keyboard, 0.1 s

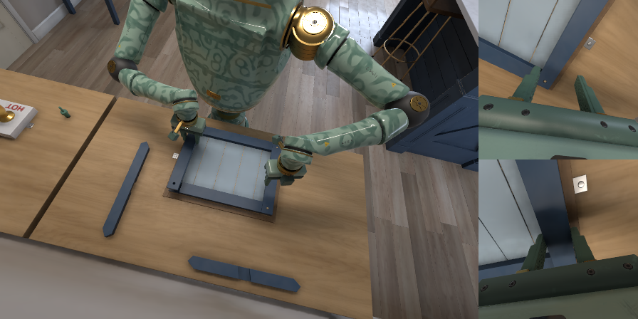R -112 734 456, 0 100 0, -98 0 22, 39. L 194 668 267, 0 100 -1, 100 1 9, 56. Base. Camera 794, 9 89 45, 99 -10 0

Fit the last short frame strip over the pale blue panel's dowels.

R> f5 j1 x15
